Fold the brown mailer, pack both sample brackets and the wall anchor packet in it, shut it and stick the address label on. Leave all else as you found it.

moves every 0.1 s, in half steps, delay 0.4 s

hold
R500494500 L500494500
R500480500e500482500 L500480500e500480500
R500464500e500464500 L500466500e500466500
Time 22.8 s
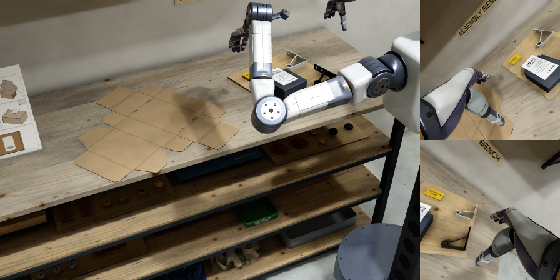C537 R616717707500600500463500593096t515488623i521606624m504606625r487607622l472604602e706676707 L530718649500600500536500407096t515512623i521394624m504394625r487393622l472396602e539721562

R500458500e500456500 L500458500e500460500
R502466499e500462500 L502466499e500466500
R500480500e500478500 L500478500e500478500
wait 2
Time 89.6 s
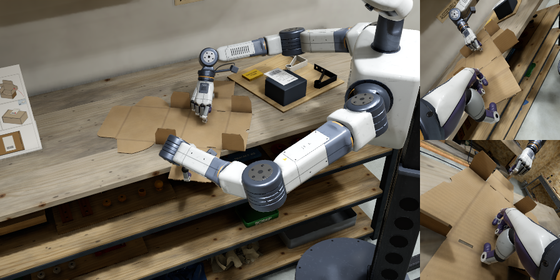C537 R492782648499600500479500402030t515516607i516579608m506543574r490540566l478539559e573725685 L479774564501599512487512402029t516484607i516422608m506456575r491460566l479461560e528715479

L497522514
L496508519
L496504522
L495506518
Ri500498502 L495506511
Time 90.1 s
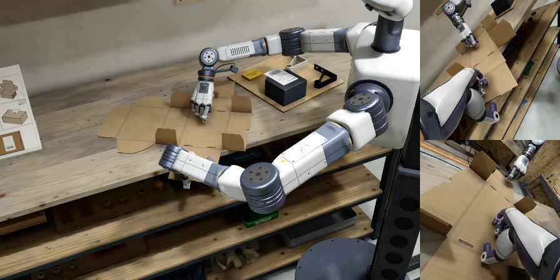C537 R492782648499600500479500402030t515516607i516579608m506543574r490540566l478539559e573725685 L479782564502599511486512402029t516484607i516422608m506456575r491460566l479461560e527719482

hold
hold
L496502508
L496498508t499498500
L494492509499500498500
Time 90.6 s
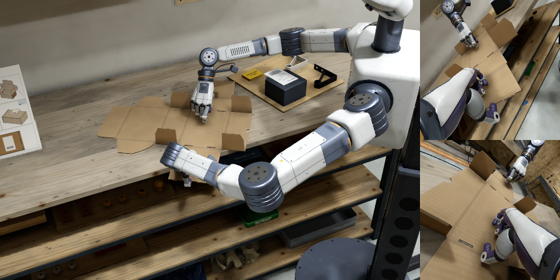C537 R492782648499600500479500402030t515516607i516579608m506543574r490540566l478539559e573725685 L479783568502599511486512402030t516485607i516422608m506456575r491460566l479461560e526720483

L494486509494500499500
Rt497501501 L494480513487500502500t500497499
Ri500498502 L496476519478500503500t499497498e481464518
L498470526472500502500e476456526
Rt498501501i500498501 L499468534468500502500e472454538
L499468542464500504500t499496498
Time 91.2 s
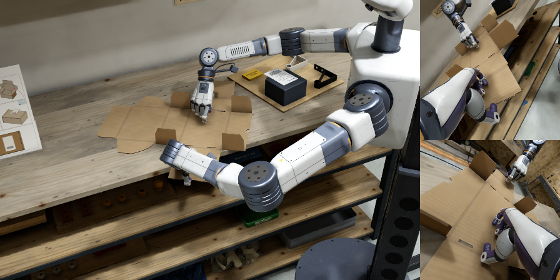C537 R492782648499600500479500402030t515516607i516579608m506543574r490540566l478539559e573725685 L479781568502599510486510401031t516485608i516422608m506456575r491460566l479461560e526719483

L502470549463502506500t499496497
L503476558460502505500t499495497
L503484563459500503500t498495497
L499486534477500501500
L490482485508500497500
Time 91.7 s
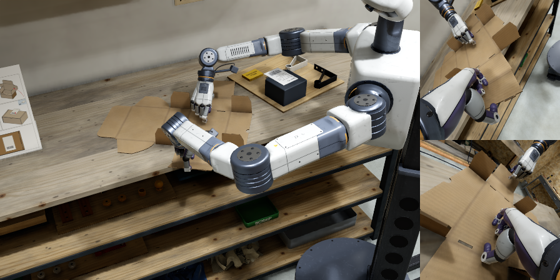C537 R492782648499600500479500402030t515516607i516578607m506543574r490540566l478539559e573726685 L479772571498599485487485402032t517486608i516422608m506456575r491460566l479461560e520708491

L484464451530500494500
L484442455539500493500e529494418
Re498508494 L490444478533500495500t500502500
L491470497t501503501
Rt498500501 Lt501503501
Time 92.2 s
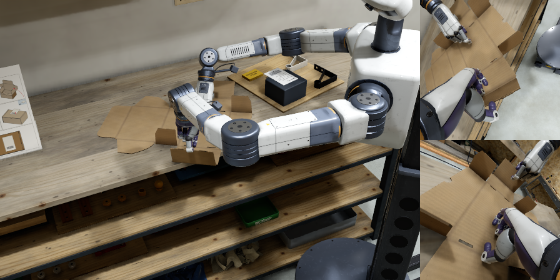C537 R492782648499600500479499402029t515517607i516579607m506543574r490540566l478539559e573726685 L481765578495594465487465407027t515481606i516422608m506456575r491460566l479461560e515702502

Ri499498502 L492508503
Rt498499502
hold
Lt500501500
L491506504
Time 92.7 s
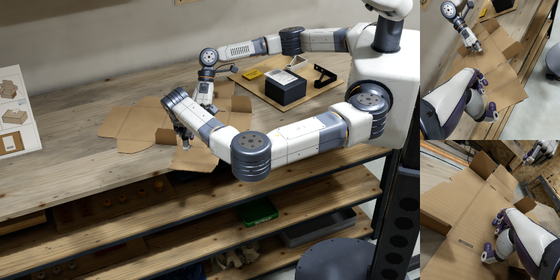C537 R492782648499600500479500402029t515517607i516578607m506543574r490540566l478539559e573725686 L480755572498599486487486402028t515483606i516422608m506456575r491460566l479461560e520700489

L489510505
L487512506
Rt498499502
hold
hold
R501500504i499499502 L524504522504500502500
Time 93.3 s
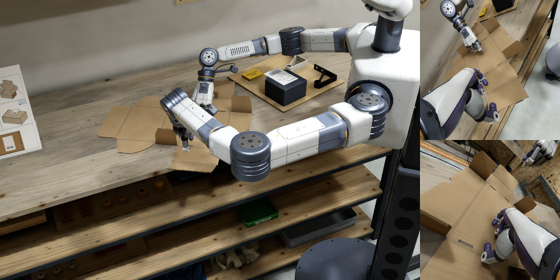C537 R492782648499600500479500402029t515516607i516578607m506543574r490540566l478539559e573725686 L479755572498599486487486402029t516484607i516422608m506456575r491460566l479461560e520701490

R499462506 L554502541507502507500
R498426504 L575500551509502511500
R502404499t502500499i500501499 L580494548509500511500
R503402498t503501498i500501498e497452514 L582494544509500511500
R501408494e495452511 L579498546509502511500
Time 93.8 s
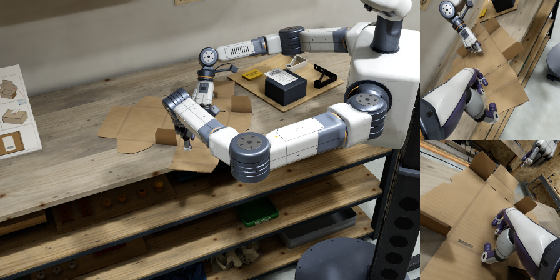C537 R493781648500600500480500402029t513516608i516577609m506543574r490540566l478539559e573725686 L482756575497599488487487402029t516484607i516422608m506456575r491460566l479461560e520701490

R498430475503500498500 L575500548509502511500
R497452452506500498500 L577500550511502509500
R497488427508500497500 L577498547511500509500
R499512419509502499500 L575498544508500509500
R499518445506500498500 L545498528506500506500
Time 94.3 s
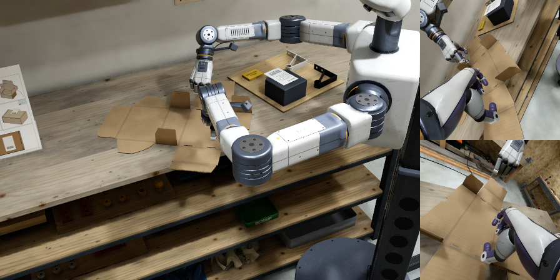C537 R492758648500600500480500402029t516516607i516578608m506543574r490540566l478539559e573715690 L502755587487599495487494401029t516484607i516422608m506456575r491460566l479461560e521701487

L518500512
hold
hold
hold
hold
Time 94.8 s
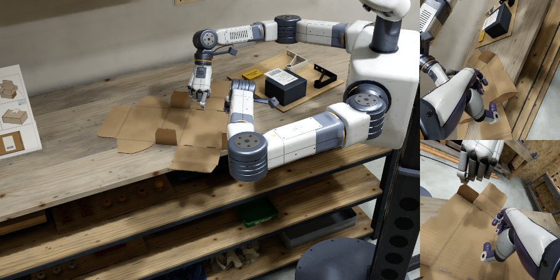C537 R492756633502600507480507402029t516517607i516578608m506543574r490540566l478539559e568712685 L518754598480598503487500401029t516484607i516422608m506456575r491460566l479461560e519702491

hold
R503500498 L502500499
R506496498 L503498498
L503496498
R502498499 L502498499
hold
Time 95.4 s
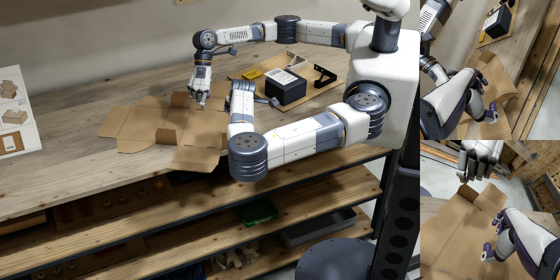C537 R492756633502600506480507402029t516517607i516578608m506543574r490540566l478539559e567712684 L518754598480598503486500401029t516484607i516422608m506456575r491460566l479461560e520702491

hold
hold
Lt501500501i500499501
Lt502504507i499494509
Lt503512514i498484515
Lt498521515i499480514
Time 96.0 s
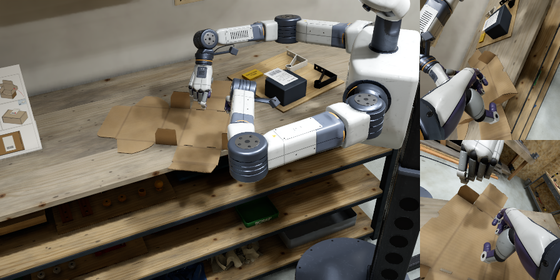C537 R493756633502600506480507402029t516517607i516578608m506543574r490540566l478539559e568712685 L519754597480598503486500401029t516484607i516422608m506456575r491460566l479461560e520702490

Lt497522509i501481506
Lt498516502
Li501495499
Lt500503499i500498500
hold
hold
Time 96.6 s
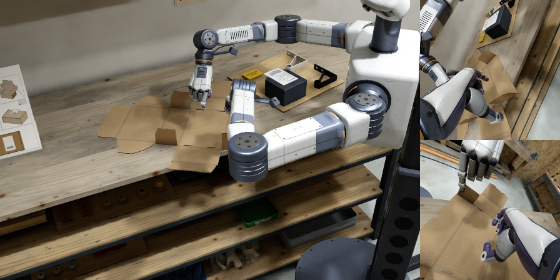C537 R493756633502600506480507402029t516517607i516578608m506543574r490540566l478539559e568712685 L519754597480598503486500401065t515507624i515397624m506456575r491460566l479461560e520702490

hold
Rt501498503i500503505m500500503
Rt503492511i500511513m499501518r500497509l501499504
Rt501483516i502521516m498520540r498510538l501499522
Rt496476512i503522510m498554545r495543554l498520545
Rt498481505i505512504m499554530r497560544l491555541
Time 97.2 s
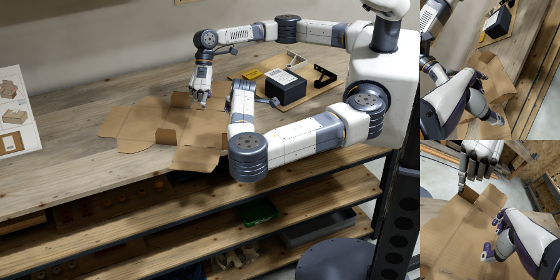C537 R493756633502600506480507402029t516517607i516578608m506543574r490540566l478539559e568712685 L519754597480598503486500401072t515512623i515394624m506456575r491460566l479461560e520702490

Rt500489500m500537510r499554517l492560521
Rt500495500i502502500m500518501r502526501
Rm500509500r501514498l501516494
Rl501509495
Rl500506497
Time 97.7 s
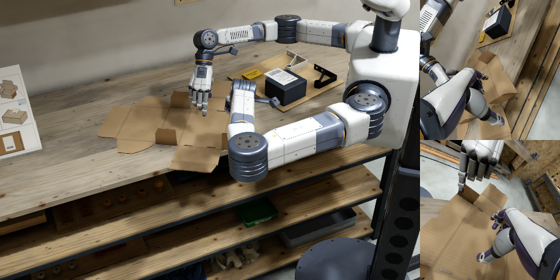C537 R493756633502600506480507402088t515492623i519604624m504588625r486575622l476559606e568712685 L519754597480598503486500401072t515512623i515394624m506456575r491460566l479461560e520702490

Rm500501500l500502499
Rl500501500
hold
hold
hold
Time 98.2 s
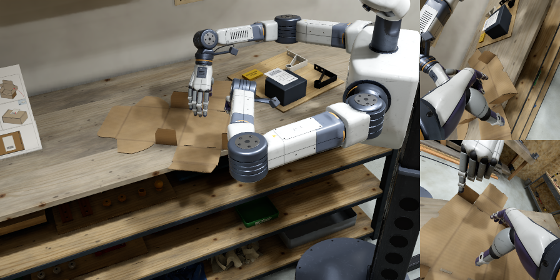C537 R493756633502600506480507402096t515488623i521605624m504606625r488607622l472604602e568712685 L519754597480598503486500401072t515512623i515394624m506456575r491460566l479461560e520702490

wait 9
R500516500t500514502i500491501m500491500r500490500l500493504 L500508500t500484502i500509502e499496503
R500530500t500517502i500488501m500488500r500488500l500491505 L501516502t500482502i500512502
R501540502t500515501i500487501m500489500r500490499 L501518502t500484501i500512501
R501538502t500510500i500489500m500489500r500490499l501490504e503512501 L500520500t500488500i500511500
R500538500t500509500i500489500m500488500r500489500l501489503 L500518500t500487500i500511500
R500536500t500504500i500490500m500488500r500488500l500489502 L500516500t500486500i500511500
R500538500t500503500i500496500m500495500r500495500l500494500 L500514500t500495500i500511500
R498536501t500502500i500497500m500496500r500496500l500497500 L500516500t500498500i500511500
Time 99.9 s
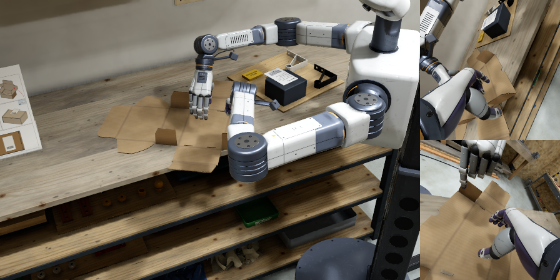C537 R493762633502600506480507402073t515505625i521592626m504594626r488595622l472596607e568715685 L519757597480598503486500401047t515494625i515408626m506456575r491460566l479461560e520702491

R500536500r500498500 L500516500t500499500i500505500
R501532502 L500516500t500498500i500504500
R501526502t501511499i500493499m500496499 L502514499t500501500
R500520500t500503499i500498499m500499499 L502514499t500494499i500509499m500500499r500499499l500500499
R500516500t500499500i501502500m500501500 L500516500t500499500i500501500l501500500
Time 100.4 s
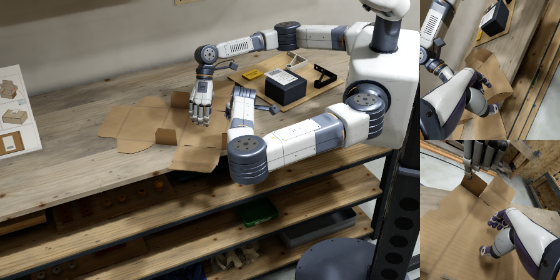C537 R493772633502600506480506402055t515512625i521581626m504582626r488583622l473583609e569719684 L519761597480598503486500401026t515482625i515425626m506456575r491460566l479461560e520704491

R500514500 L500516500t500498500l501500500
R500516500 L500516500m500500501l500500501
R500520500t500499500 L500516500r499500501
R500526500 L497516499
R501530502i500504501 L496516501
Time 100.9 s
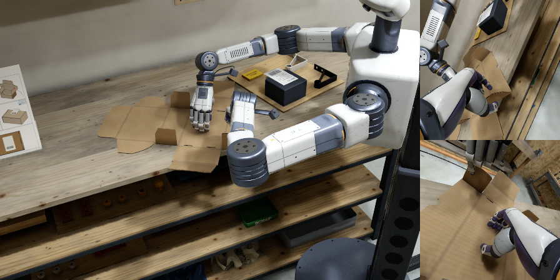C537 R493777633502600506480506402049t515515624i521578625m504579625r488581622l473583609e569722683 L519765597480598503487500401020t515479624i516430625m506456574r491459566l479461559e520706491

R501532502m499503501 Ll500500499
Ri499506501m499504501
Ri499507501
Ri500508502m500505502
Ri500509502 L496502501
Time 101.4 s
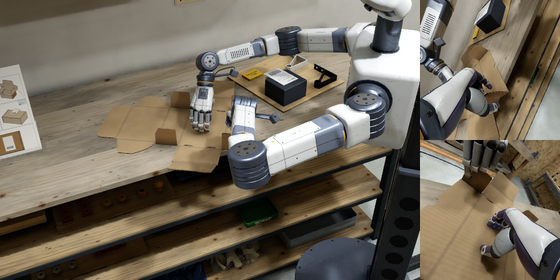C537 R493778633501600504480504402049t515513625i521577625m504578625r488581622l473583609e569723682 L519768597480598503487500401022t515479624i516428626m506456575r490459566l479461560e520708491

Ri500510502m500506502
Ri500511501
Rm500506501 L491504501
R501532502i500512500m500506501
Ri500512500m500506501
Ri500513500m500506501
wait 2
